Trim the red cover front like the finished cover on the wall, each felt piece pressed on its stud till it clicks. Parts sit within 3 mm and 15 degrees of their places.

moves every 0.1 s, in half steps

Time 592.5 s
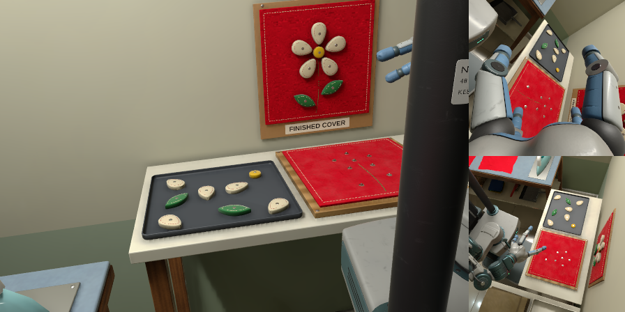C522 R580545429419557510503487599160t500407658i593500658m500593658r407500658e630479369

Rt500501500i499500500m500499500r501500500
R491502505498502500500t500512500i488500500m500488500r512500500
R476506515494508499500
R456510528488514498500t500511499i489500499m500489499r511500499
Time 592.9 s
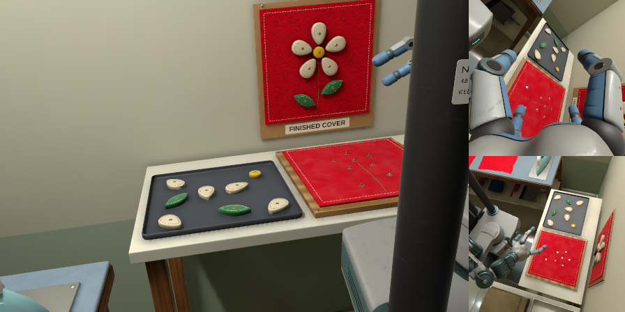C522 R576545431419558511506490599145t500418658i583500658m500583658r417500658e630478370

R438514538482518498500t500511499i490500499m500490499r510500499
R427518546480524497500t500512500i489500500m500489500r511500500
R418522551478526497500t500512500i488500500m500488500r512500500
R414528553476528497500t500513500i488500500m500488500r512500500
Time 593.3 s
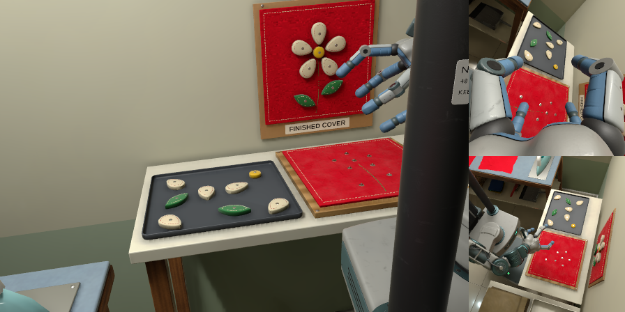C522 R560550441423562515523506597118t500432657i570500658m500570658r430500658e624478375

R414532553476530497500t500512500i488500500m500488500r512500500
R416534551476530497500t500512500i488500500m500488500r512500500
R417538549478528497500t500512500i488500500m500488500r512500500
R416544551478528497500t500512500i488500500m500488500r512500500
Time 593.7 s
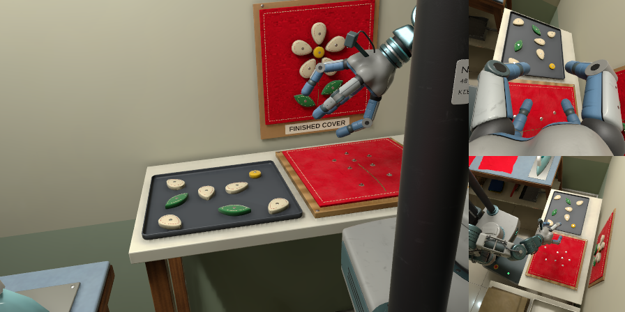C522 R545557451427566518540520589093t500446657i558500658m500558658r442500658e617478387

R415548549476528497500t500505500i488500500m500488500r512500500
R417552547476530497500t500505500i495500500m500495500r505500500
R417556547476530497500i495500500m500495500r505500500e439524564
R417558545478528497500t500505499i494500499m500494499r506500499
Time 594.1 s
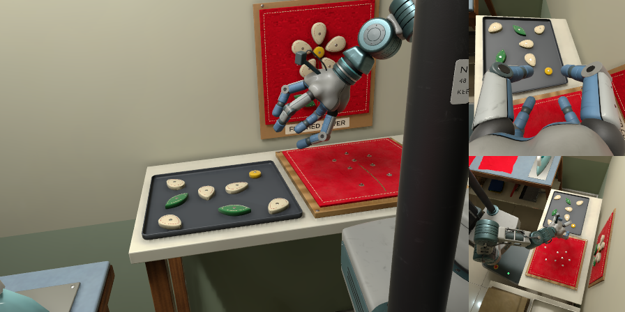C522 R527568461433571520558534574075t500454657i548500658m500548658r452500658e604482401

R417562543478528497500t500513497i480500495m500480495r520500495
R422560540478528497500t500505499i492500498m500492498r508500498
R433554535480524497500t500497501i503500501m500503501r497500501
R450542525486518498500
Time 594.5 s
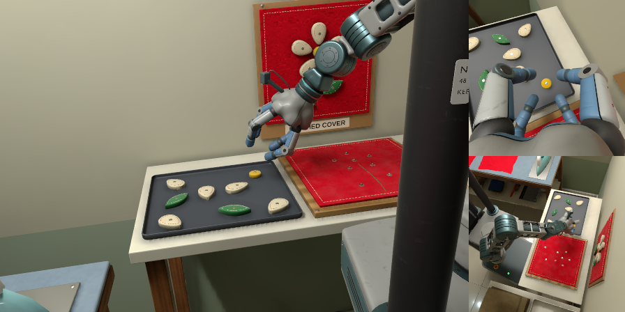C522 R509581470438576520572544554062t500458657i540500656m500540656r460500656e589488414

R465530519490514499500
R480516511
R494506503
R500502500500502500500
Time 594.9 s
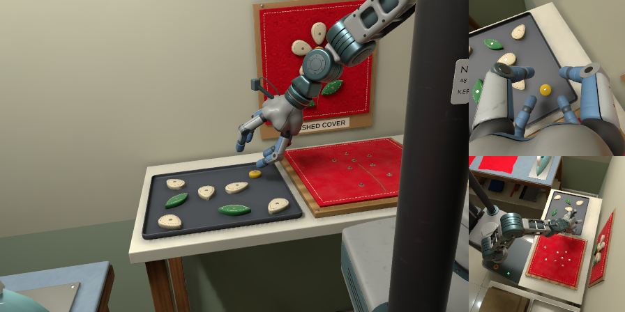C522 R506585472440577520574545550069t500456657i544500657m500544657r456500657e584491418

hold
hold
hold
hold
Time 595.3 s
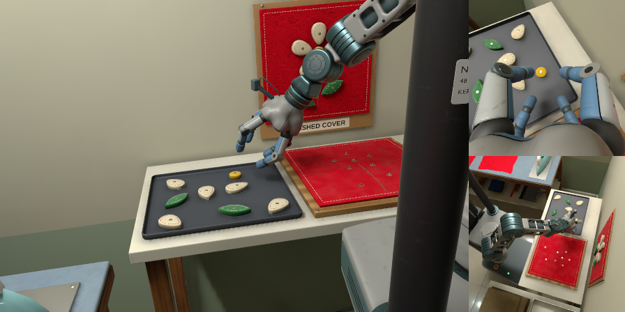C522 R506585472440577520575545549069t500456657i544500657m500544657r456500657e584491418

hold
R486502502
R471506504
R457520504502498500500
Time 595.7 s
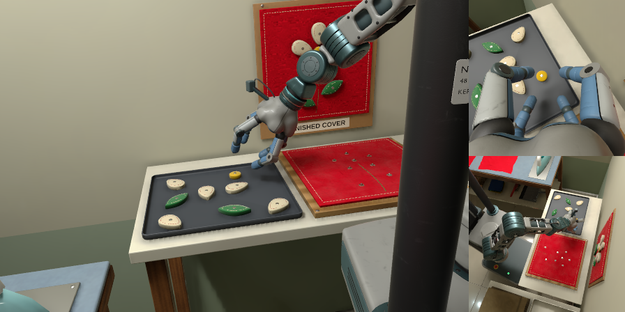C522 R502586473440577520575545549069t500456657i544500657m500544657r456500657e582491419

R451532505
R459534506
R473530504
R488526500
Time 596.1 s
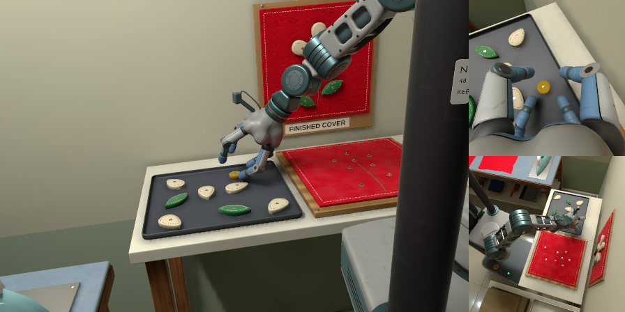C522 R494592474440577520574545550069t500456657i544500657m500544657r456500657e574496423

R496528499
R500526500
R502528500
R502528498498500500500m500503501r496500501
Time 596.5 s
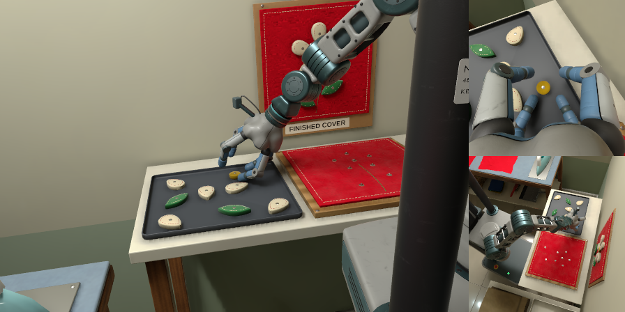C522 R494595474439577521574545550064t500456657i544500657m500539656r461500656e573497425

Rm500506502r493500502
R500524498m500508503r491500503
Rm500509503r489500503
Rm500511503r488500503
Rm500512503r487500503
R500520498m500513503r486500504
R500502498m500514504r484500504
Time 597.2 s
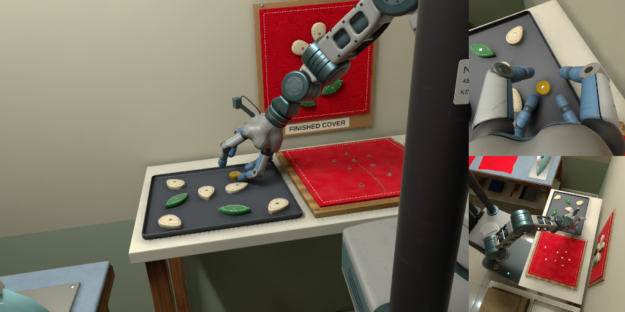C522 R494595474440577521574545550064t500456657i544500657m500539656r461500656e573498425

R500480498m500516504r483500504
R500472498r484500503
R500472498m500506501r493500501
R494484499m500495499r506500499
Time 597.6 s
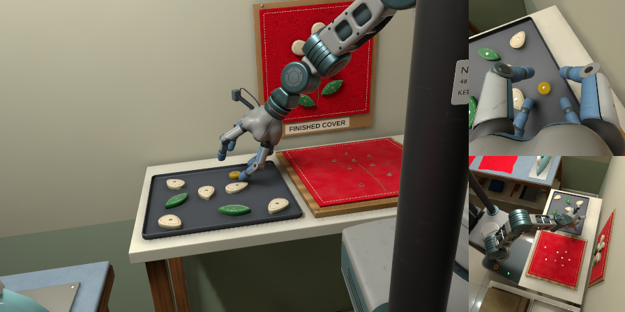C522 R494590474440577520574545550078t500456657i544500657m500553660r446500660e574495423

R486494500m500492498r509500498
R477502503m500492498r508500498
R473504502r505500499
R479504503
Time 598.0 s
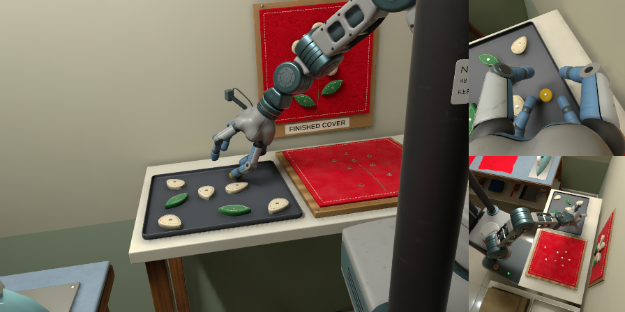C522 R489590474439577520574545550070t500456657i544500657m500545658r455500658e571496424

R486504502
R494514501
R498524500e495518505
R500526498
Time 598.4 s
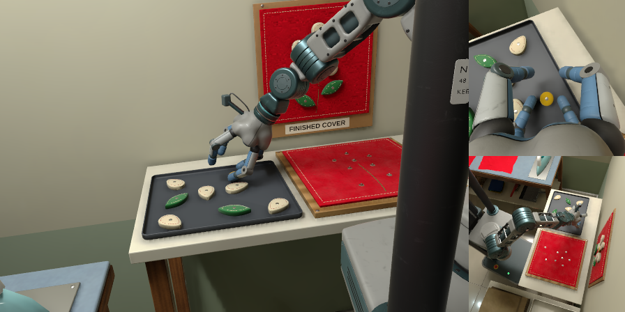C522 R488594474440577520574545550070t500456657i544500657m500545658r456500658e569498425

R502522500
R500516498r499500500
hold
Rm500503501r496500501
Rm500504501r495500501
Rm500505501
Rr494500501
Rt500506500i494500500m500497501r502500501
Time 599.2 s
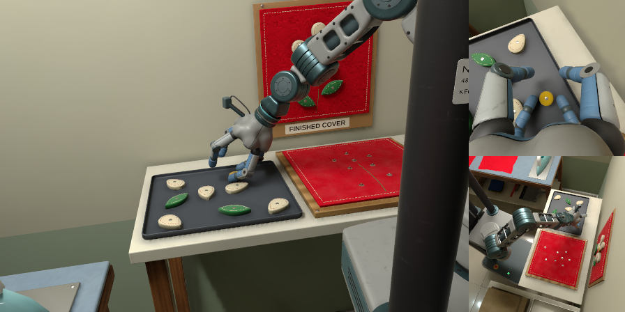C522 R488594474439577521574545550067t500456657i544500657m500542657r459500656e569499425

R500514500t500512500i488500500m500490501r509500501
Rt500512500i488500500m500490501r510500501
Rt500502499i496500499m500498500r501500500
Rt500502500i496500499m500498500r502500500
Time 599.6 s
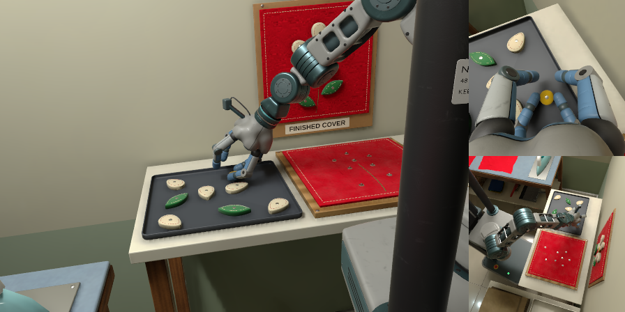C522 R488595474440577521574545550047t500466657i534500657m500533657r467500656e569499425

R498504498t500502500i497500499m500498500r502500500
Rt500503500
R500502498m500498500
R500500498t500501500i498500500r502500500
R498496498
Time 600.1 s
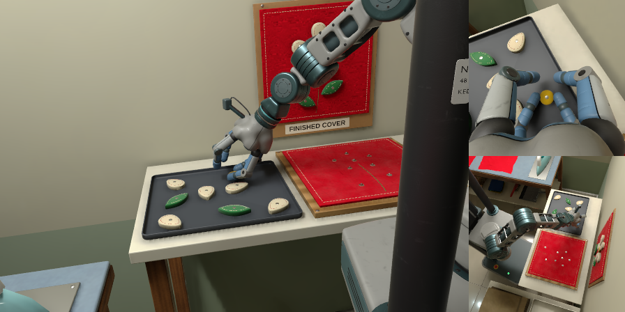C522 R488595474440577520574545550044t500469657i530500656m500532657r468500657e569499425

R498488500m500497499r503500499
R500476500t500501500i499500500
R504466501m500496499
R518460499
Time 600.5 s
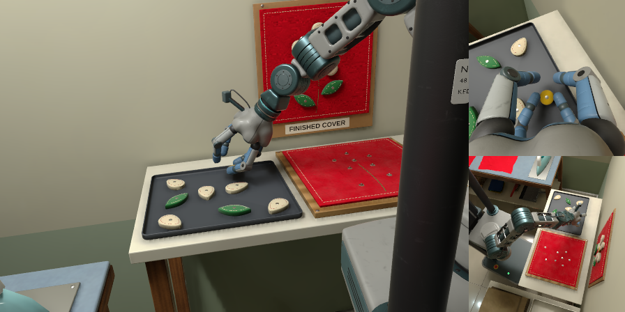C522 R488590474439577520574545550043t500470657i529500656m500532657r468500657e570497424

R538458499500502500500
R566466501r504500499
R587476500500502500500t500499500i502500501m500499500r502500500
R601488500m500498500
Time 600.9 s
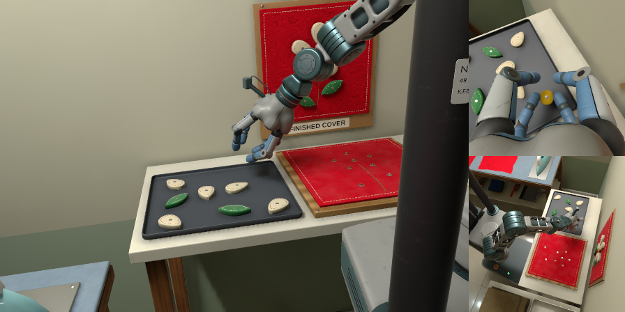C522 R503583474440577522575545549044t500470657i530500657m500532657r468500657e581491419

R607496499500502500500
R611500499m500497500r503500500
R611500499498502500500
R611500499498502500500r504500500
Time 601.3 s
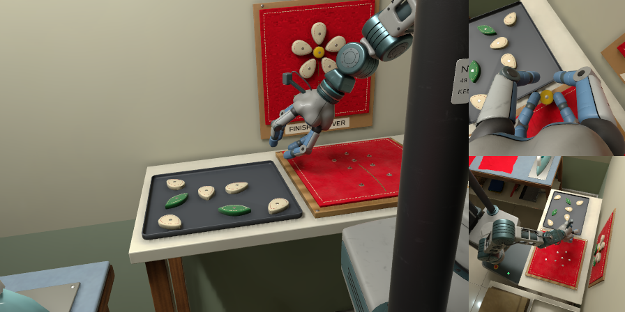C522 R527583474440577523576545548044t500469657i531500657m500532658r468500658e595488415

R609502499498502500500m500496499e566498477
R611502501500502500500r504500499
R611502499500502500500
R611504499m500496499
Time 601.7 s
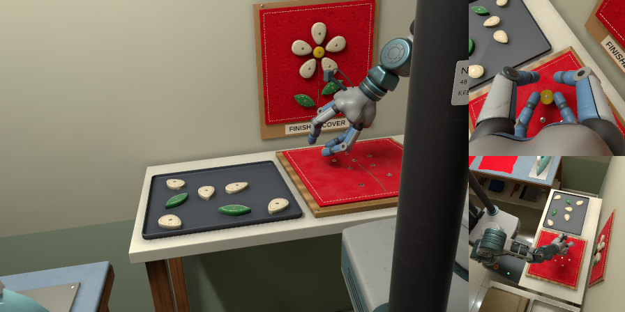C522 R551583474440576524576545546044t500469657i531500657m500532658r468500658e609487410

R609506499498502498500r504500498
R597506499m500495498
R581506499500502500500r504500498
R561506500
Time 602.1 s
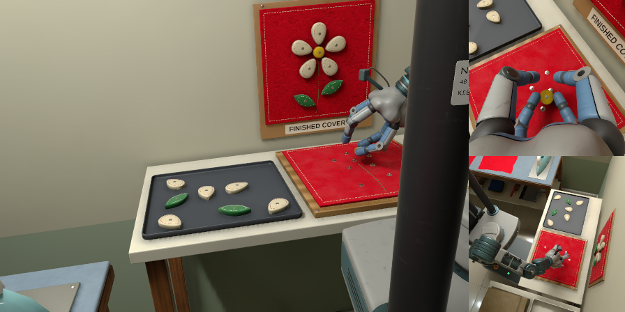C522 R570585473441577525577545545043t500469657i531500657m500531658r468500658e619488408

R542504502r505500498
R518502500
hold
R500500500m500495498
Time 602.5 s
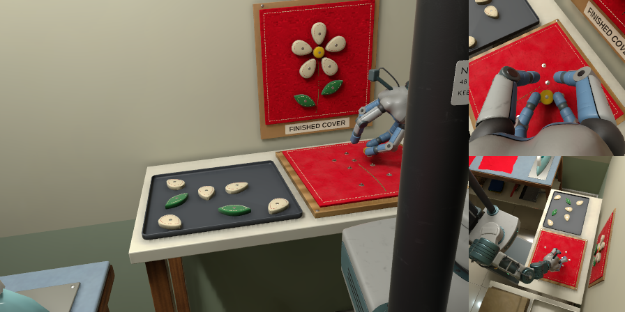C522 R574585473441577525577545545043t500469657i531500657m500531658r469500657e622488407

Rr505500499
hold
hold
hold
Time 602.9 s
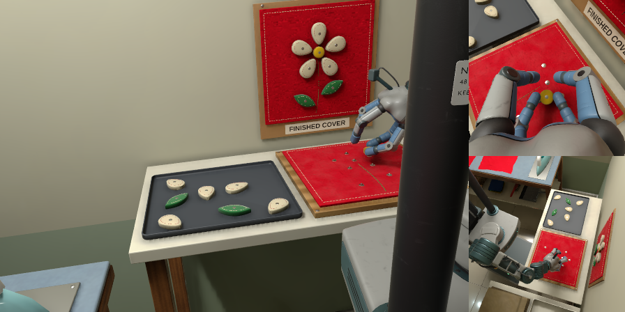C522 R574585473441577524577545545043t500469657i531500657m500531657r468500658e622488407

R489502505498502500500r506500498
R479504509m500495499
R470508516
R465512517
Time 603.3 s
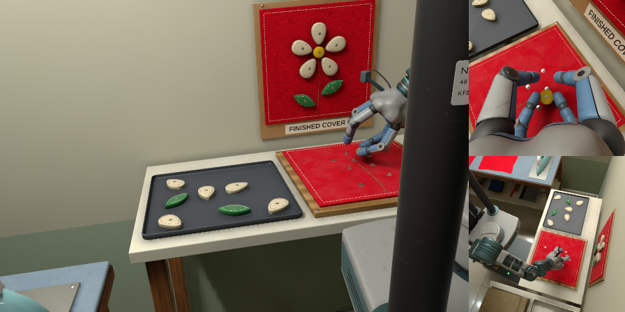C522 R569586476441577524577545544043t500469657i531500657m500531658r469500658e620489410

R470512514r506500498
R479510509m500494498
R492514503
R498518500
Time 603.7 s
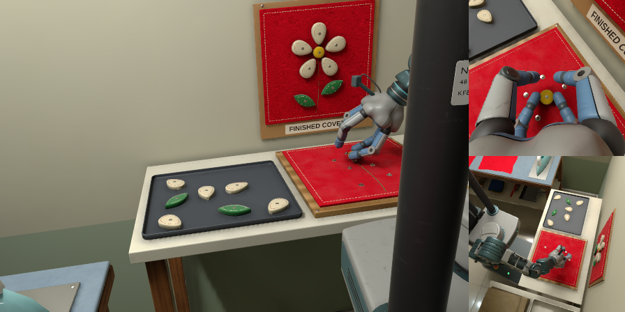C522 R566589477441577524578545544043t500469657i531500657m500531658r469500658e617490413

R500516500r507500498
R500512500e502508502
R500508500e502506498
R500506498r503500499e502508500
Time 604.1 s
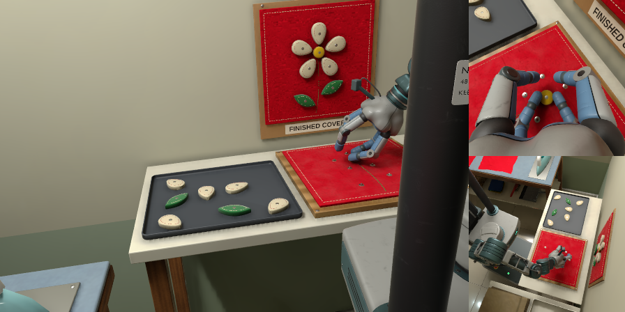C522 R566591477441577525577545544041t500469657i531500657m500530657r473500656e617492414

Rr501500500
Rm500496499r501500500
Rr499500500
Rm500497499
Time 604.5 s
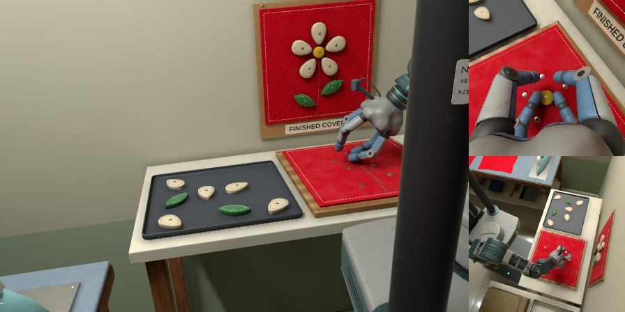C522 R566591477441577524577545544041t500469657i531500657m500530657r473500656e617492414

Rr498500501
Rr497500501
hold
Rm500498499r496500501
Rr496500502
Rr495500502
Rt500494500i507500500m500505500r488500502
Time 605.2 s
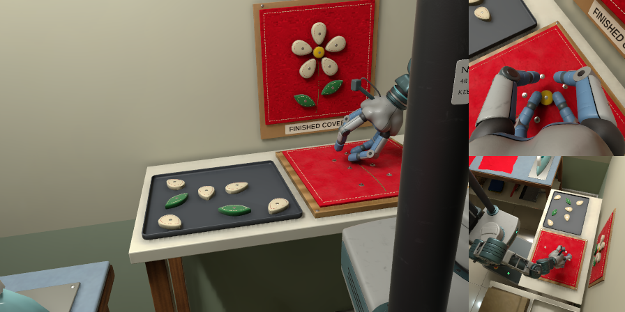C522 R566591478441577524577545544041t500469657i531500657m500530657r472500656e617492414

Rt500488500i512500500m500513500r479500502
R502504498m500515500r477500502
Rm500513500r481500501
R502500498m500510501r482500501
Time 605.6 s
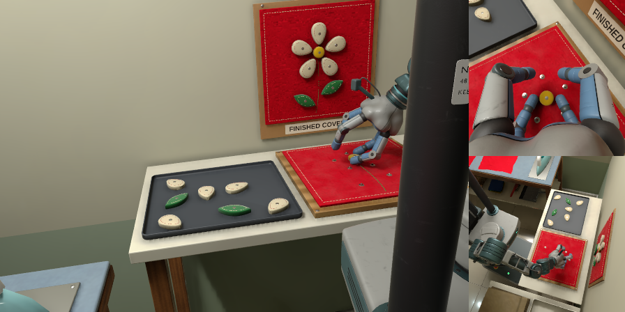C522 R565591478441577525577545544064t500458657i542500657m500540656r460500657e617492414

R502500498m500508501
R502498498m500507501r486500501
R500490498m500505501
R500484500m500503501r491500502
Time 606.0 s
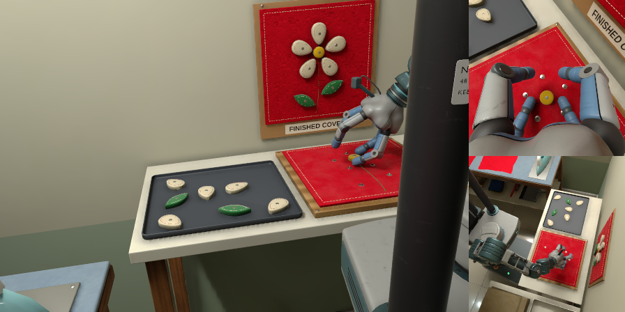C522 R566589477441577524578545544071t500457657i542500657m500548657r450500657e617491413

R503478506506500497500m500497500r497500501
R504476515515500494500m500495500r508500500
R505482523521500491500m500495500r511500499
R504490527524500489500r510500499
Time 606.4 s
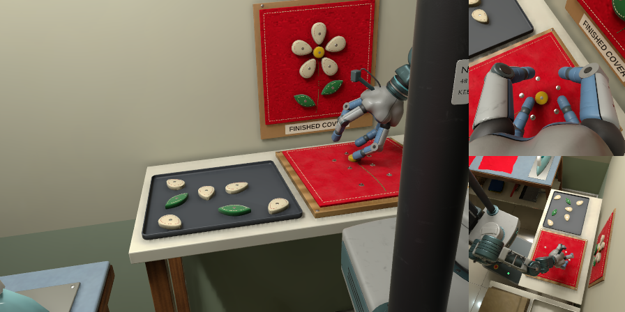C522 R566585480444577531579538548068t500457657i543500657m500544657r451500658e617489410

R505498521517500492500
R503502508508500497500
R502508502
R500510500
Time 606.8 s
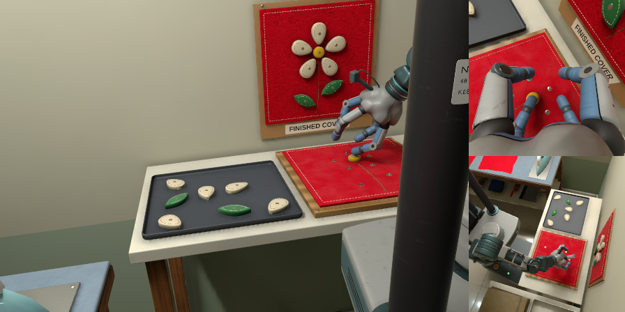C522 R567585483447576538580531551067t500457657i543500657m500543657r457500657e616488409

R500516498
R503524494
R503532492
R503534492r492500503
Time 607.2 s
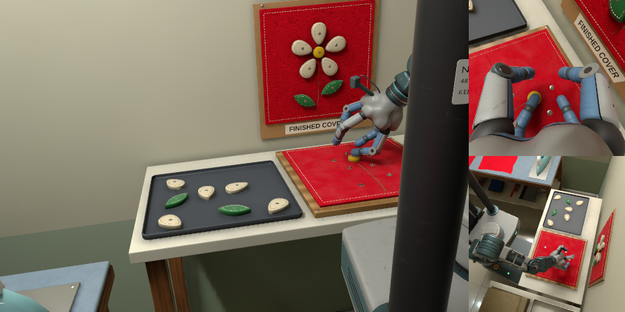C522 R567588482447576538580531551067t500457657i543500657m500543658r468500653e616489410

R503536494r486500505
R504534499r480500507
R502530502r473500509
Rr466500510
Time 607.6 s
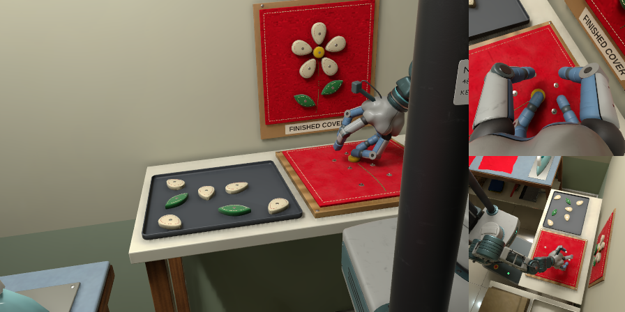C522 R568591480447576537580532551067t500457657i543500657m500543658r478500649e616490411

R501526506r461500511
Rr456500511
Rr451500510
Rr448500509
R501526506t500498500i503500500m500502500r444500507
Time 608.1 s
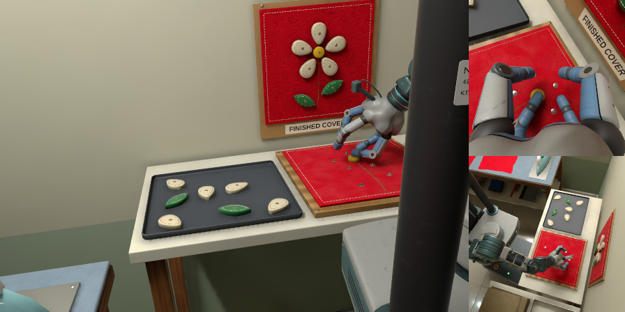C522 R568590481447576537580531551067t500457657i543500657m500543658r476500651e616490411

R501508504r441500506
R500490500r440500504
R488478488r442500501
R471472474496496499500r447500498
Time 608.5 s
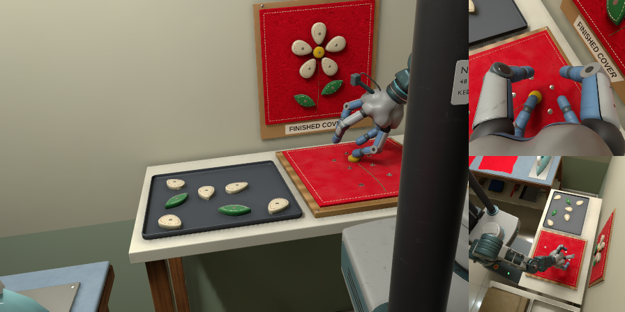C522 R567586482447576538581531551070t500455657i545500657m500545658r459500656e616487408

R447480462494494501500
R429484458494494503500r511500501
R420490451492494503500r534500503
R414496448492492503500r536500502
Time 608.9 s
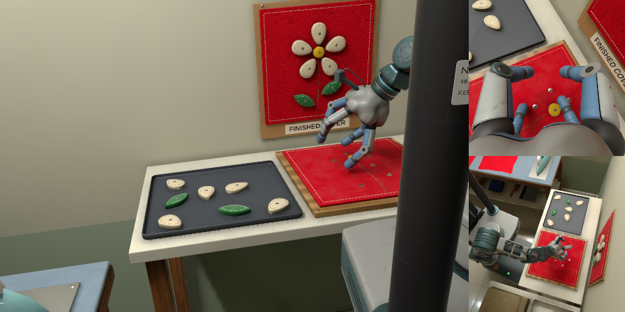C522 R556582473445577532578534552071t500455657i545500657m500545658r425500657e611484404

R413500446492492503500
R413502444492492503500r510500499
R413502446492492503500e466502495
R413502446492492503500r502500500
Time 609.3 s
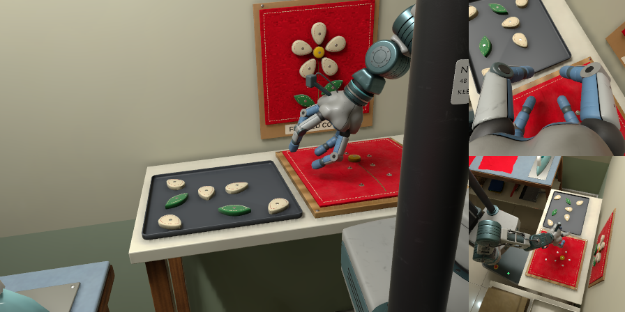C522 R534582460442578523574540554071t500455657i545500657m500545658r453500657e603483403

R415500446492492503500
R413500446492490503500
R413502446494490501500
R413506444496492501500
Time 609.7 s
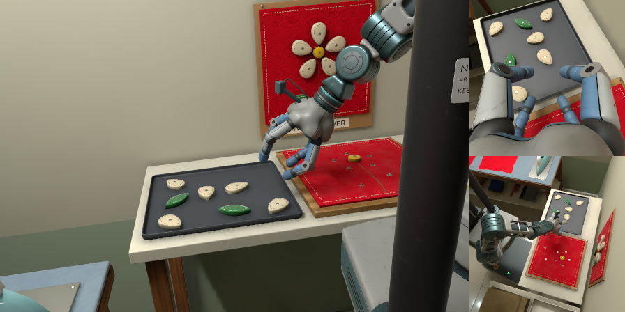C522 R518583450439578516570543556071t500455657i545500657m500545658r454500658e594483403

R411510443498492502500
R413514444500492500500
R422514449500494500500
R435514457500494500500
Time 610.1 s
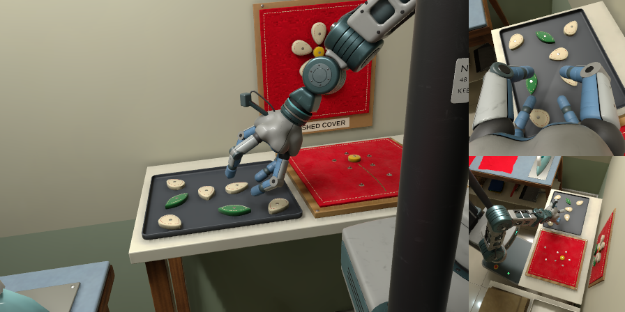C522 R497585436439578511567544560071t500455657i545500657m500545658r454500658e582485404

R454512469
R469506480
R483502490500498500500
hold
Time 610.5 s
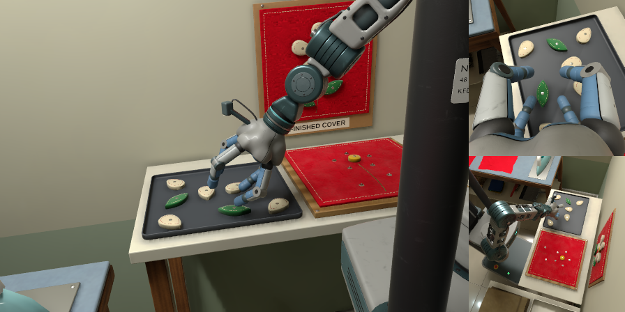C522 R490587431439578509566544561071t500455657i545500657m500545658r454500658e577486404

hold
hold
hold
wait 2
R493506493
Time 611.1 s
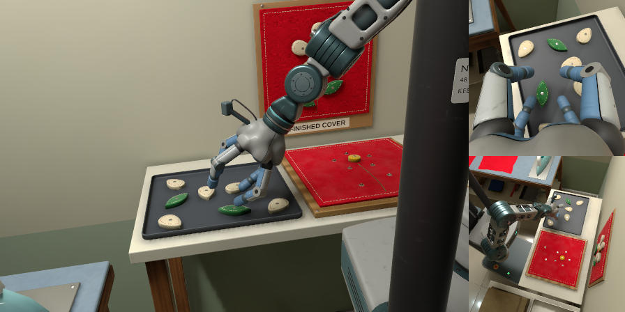C522 R490587431438578509566544561071t500455657i545500657m500545658r454500658e577486404

R487512488502502500500
R486516488
R487518490
R493524495500502500500
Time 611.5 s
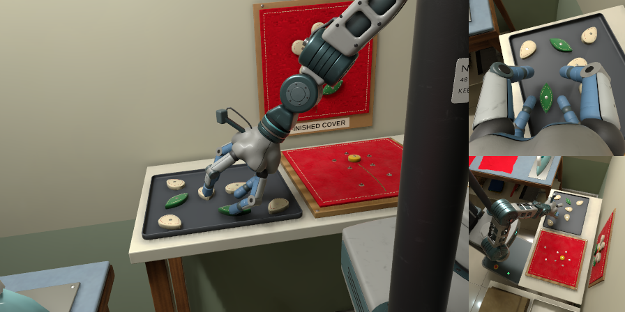C522 R487590429439578510566544561071t500455657i545500657m500545658r454500658e573487404

R498528498
R500526498
R500522500
R502516500
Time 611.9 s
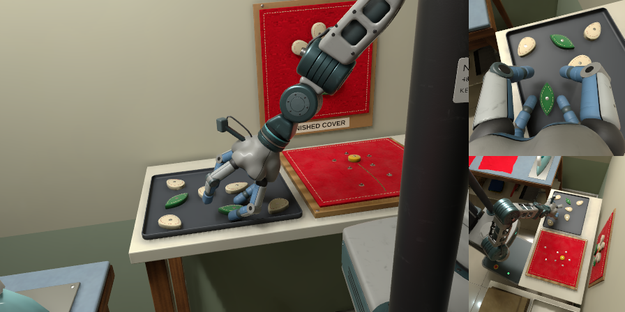C522 R487594429438578511566544560068t500455657i545500657m500543657r458500657e570489405

hold
Rm500504501r496500501
Rr495500501
Rm500505502r494500502
Rm500506502r493500502
R500514500t500505501i494500500m500498502r502500502
Rt500511500i488500500m500490501r510500501
R500516500t500512500i488500500
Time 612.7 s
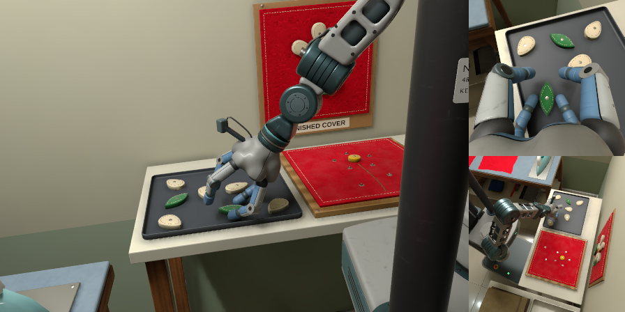C522 R487595429439578511567544560063t500458658i543500657m500540657r461500657e570489405

Rt500503499i497500499m500498500r501500500
Rt500500499i499500499m500501500r499500500
Rm500501500r499500500
R500506500
R500504500
R500502500
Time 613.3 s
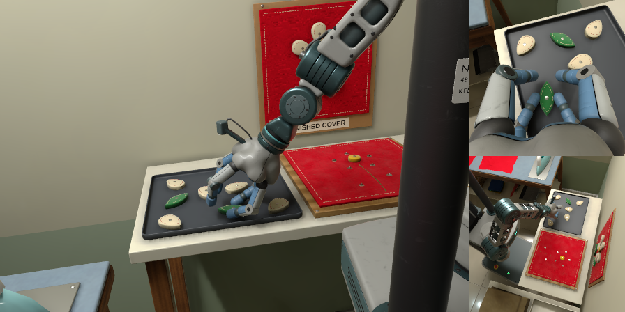C522 R487596429439578511567544560049t500465656i535500657m500533656r468500656e570489405

R500498500
R500490498
R500478498
R504466501i499500500m500499500r501500500
